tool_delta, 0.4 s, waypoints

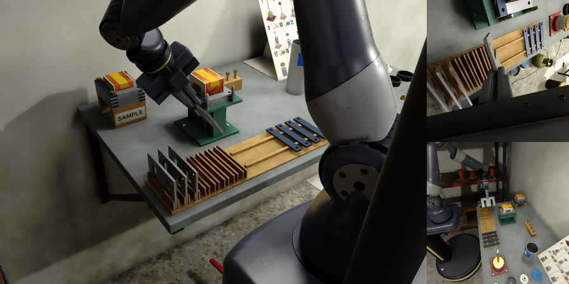R -38 392 699, 46 83 31, 68 -56 48, 5. Base. Camera 566, 1 58 82, 100 -1 0

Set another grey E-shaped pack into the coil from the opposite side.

R557502496449500501496 B500500500
